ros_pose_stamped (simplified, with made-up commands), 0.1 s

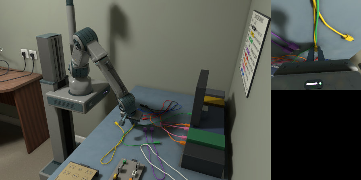R 490 -115 20, 3 48 -88, -100 6 0, 11. Base. Camera 838 -1073 710, -31 85 -43, 93 36 3
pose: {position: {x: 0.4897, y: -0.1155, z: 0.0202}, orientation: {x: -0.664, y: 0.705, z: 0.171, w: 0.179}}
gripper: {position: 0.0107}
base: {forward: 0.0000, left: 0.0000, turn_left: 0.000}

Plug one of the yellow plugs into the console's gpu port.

pose: {position: {x: 0.4912, y: -0.1158, z: 0.0341}, orientation: {x: -0.664, y: 0.705, z: 0.171, w: 0.179}}
gripper: {position: 0.0000}
